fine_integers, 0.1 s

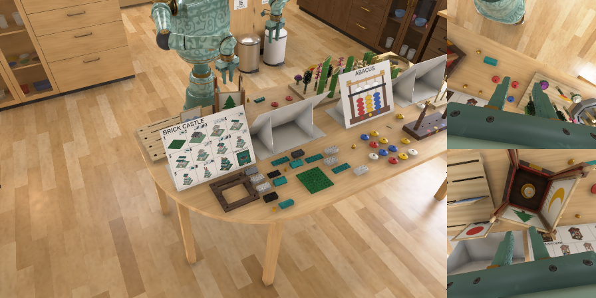R 513 -168 297, 1 0 -100, 6 100 0, 29. L 376 277 330, 0 0 -100, 1 100 0, 40. Base. Camera 1681 -1052 1209, -59 42 -69, 60 80 -2
51345,-16835,29672,916,31315,30,2854,37597,27716,33001,-147,-31393,3,4040,0,0,0

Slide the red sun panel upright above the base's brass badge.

51960,-21999,29589,-3345,31136,-22,2854,37592,27753,32997,-146,-31395,-3,4040,-4,25,3
